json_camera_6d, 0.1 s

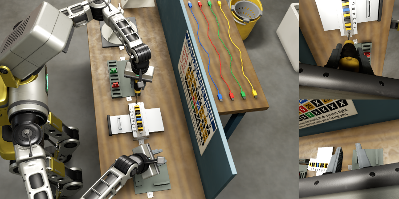R 42 212 1228, 56 -2 83, 36 90 -23, 30. L -48 -57 1383, -8 53 85, -98 -20 3, 33. Base. Camera 2166, 8 -53 -85
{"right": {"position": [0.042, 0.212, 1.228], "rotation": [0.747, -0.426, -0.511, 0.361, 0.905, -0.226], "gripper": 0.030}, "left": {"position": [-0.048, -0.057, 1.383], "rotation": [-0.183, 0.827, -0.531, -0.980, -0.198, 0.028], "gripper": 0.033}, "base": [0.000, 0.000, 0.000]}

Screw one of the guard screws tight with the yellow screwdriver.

{"right": {"position": [0.041, 0.212, 1.228], "rotation": [0.747, -0.426, -0.511, 0.361, 0.905, -0.226], "gripper": 0.030}, "left": {"position": [-0.047, -0.058, 1.383], "rotation": [0.273, 0.831, -0.485, -0.959, 0.195, -0.206], "gripper": 0.000}, "base": [0.000, 0.000, 0.000]}
